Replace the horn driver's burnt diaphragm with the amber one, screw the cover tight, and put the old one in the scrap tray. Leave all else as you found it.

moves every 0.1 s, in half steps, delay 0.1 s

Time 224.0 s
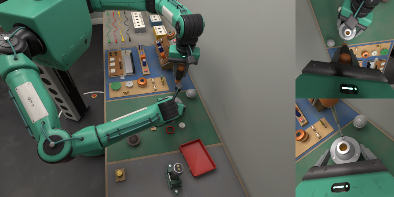C552 R533660371523571567594500467098e433621300 L536621378500600500400500504029e511580467

L498498504498382498500
L498498504498382498500
L498498502500382500500e497500492
L498498502500382500500
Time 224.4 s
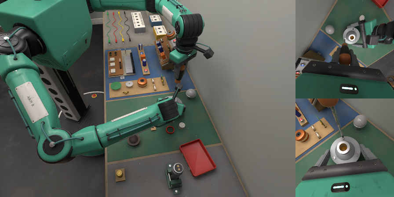C552 R533660371523571567594500467098e433621300 L536621378500600500432500426029e511580467

L498496502498382498500e500496494
L498498504498382498500
L498496504498382500500e500496494
L498498504500382500500
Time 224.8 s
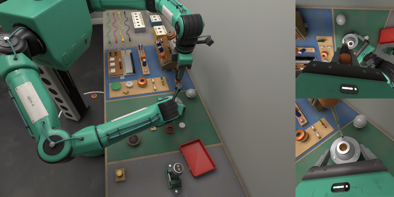C552 R533660371523571567594500467098e433621300 L536621378500600500512500401029e511579467

L498496504500382498500
L498498502500390498500e498498496
L500498502500430500500
L500496504500474500500
